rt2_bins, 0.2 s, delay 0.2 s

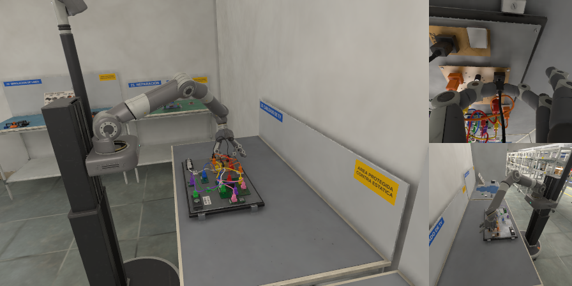R 657 242 71, 5 -33 -94, 100 -1 6, 9, tips 0 -19 158, 30 95 176, 0 14 160, -30 95 176. Base. Camera 302 -1188 739, 18 92 -36, 98 -21 -6

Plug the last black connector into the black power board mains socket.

0 129 127 125 128 128 128 255 128 128 128 128 128 128 128 128 128 128 128 128 128 128 128
